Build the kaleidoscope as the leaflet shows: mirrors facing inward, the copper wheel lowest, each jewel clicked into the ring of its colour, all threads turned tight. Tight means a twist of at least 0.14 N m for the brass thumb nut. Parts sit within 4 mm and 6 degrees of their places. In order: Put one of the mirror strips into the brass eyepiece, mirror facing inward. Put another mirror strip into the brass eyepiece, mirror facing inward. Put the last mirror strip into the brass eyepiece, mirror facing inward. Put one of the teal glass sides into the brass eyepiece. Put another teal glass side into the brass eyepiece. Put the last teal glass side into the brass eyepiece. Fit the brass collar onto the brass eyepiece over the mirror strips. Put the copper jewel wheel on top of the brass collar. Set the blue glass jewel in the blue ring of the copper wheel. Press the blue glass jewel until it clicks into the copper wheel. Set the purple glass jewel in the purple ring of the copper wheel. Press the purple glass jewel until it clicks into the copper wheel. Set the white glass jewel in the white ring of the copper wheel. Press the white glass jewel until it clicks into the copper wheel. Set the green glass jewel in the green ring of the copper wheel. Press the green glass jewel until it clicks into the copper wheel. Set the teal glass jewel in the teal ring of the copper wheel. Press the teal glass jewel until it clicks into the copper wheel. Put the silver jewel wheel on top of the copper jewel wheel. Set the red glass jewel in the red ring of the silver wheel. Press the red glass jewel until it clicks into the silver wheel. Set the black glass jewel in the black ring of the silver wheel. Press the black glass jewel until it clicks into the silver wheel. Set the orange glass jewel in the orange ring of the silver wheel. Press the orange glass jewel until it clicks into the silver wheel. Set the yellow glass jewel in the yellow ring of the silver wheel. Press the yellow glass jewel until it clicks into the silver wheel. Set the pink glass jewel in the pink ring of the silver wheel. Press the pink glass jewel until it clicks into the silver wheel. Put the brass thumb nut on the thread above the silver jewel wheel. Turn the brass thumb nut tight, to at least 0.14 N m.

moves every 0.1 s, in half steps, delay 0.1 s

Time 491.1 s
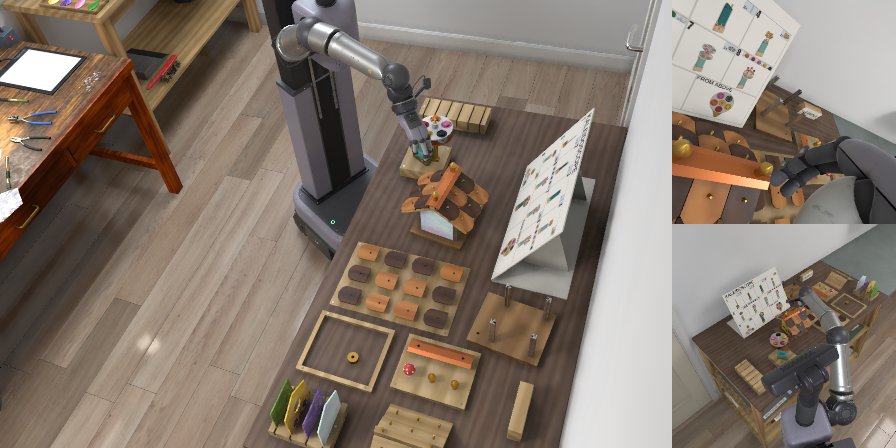C550 R512814564500600500539500408036t513515604i519563605m506564605r492534555e447769636

B538436500
B539436501
B539436501
B538437500
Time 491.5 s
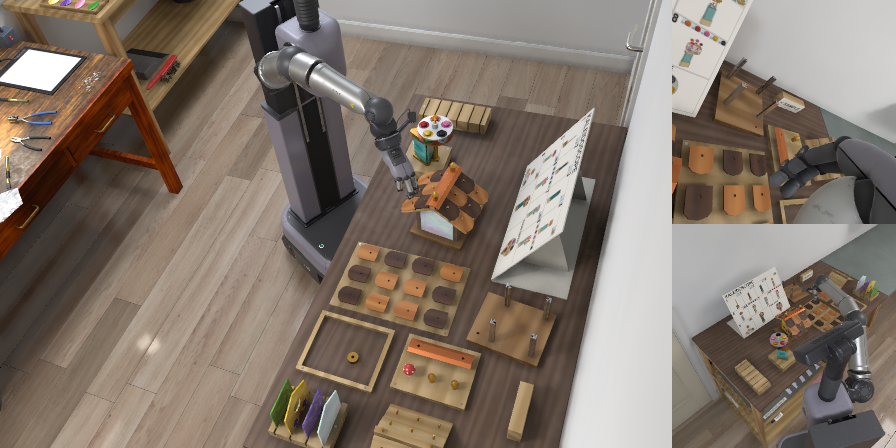C550 R499814530500600500539500408036t513515604i519563605m506564605r492534555e433769599

B537438500
B537439500
B536441500
B534443500
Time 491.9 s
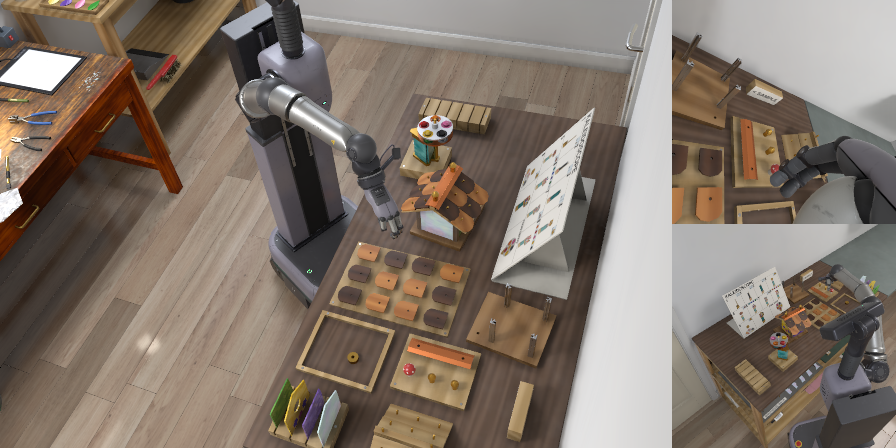C550 R489814501500600500539500408036t513515604i519563605m506564605r492534555e423769571

B532447500
B530450500
B528454500
B526458501
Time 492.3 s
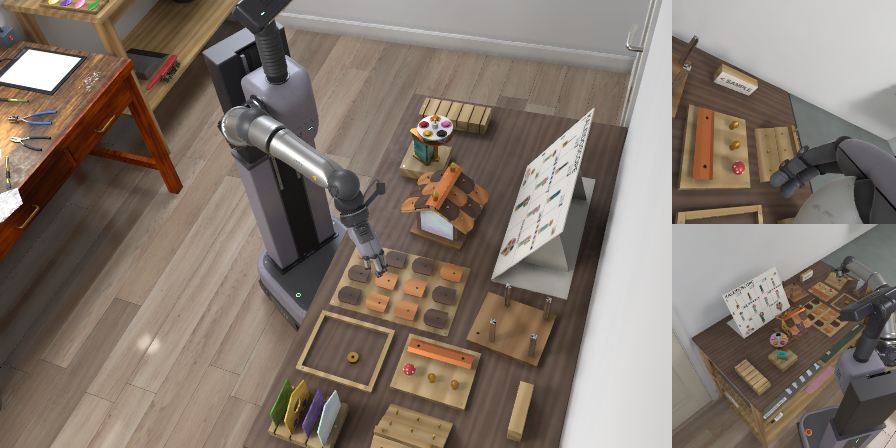C550 R480814480500600500539500408036t513515604i519563605m506564605r492534555e416769553

B523463501
B519468500
B516473500
B513478500
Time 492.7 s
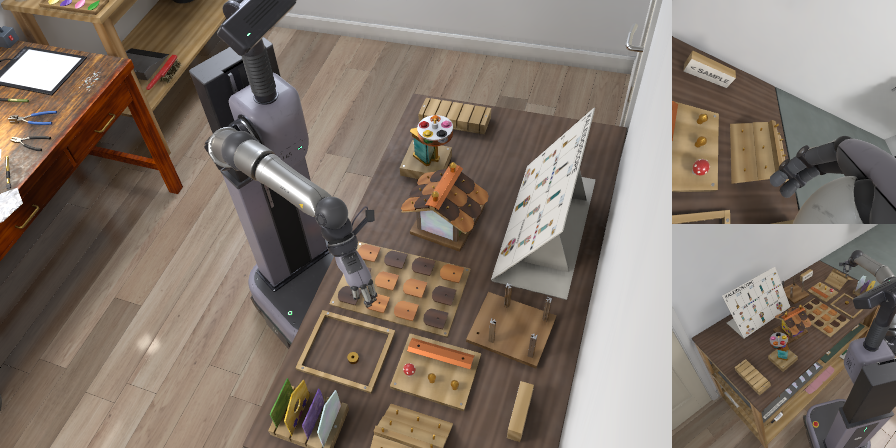C550 R474815462500600500540501408036t513515604i519563605m506564605r492534555e409769535

B510484500
B506490500
B503495500
hold
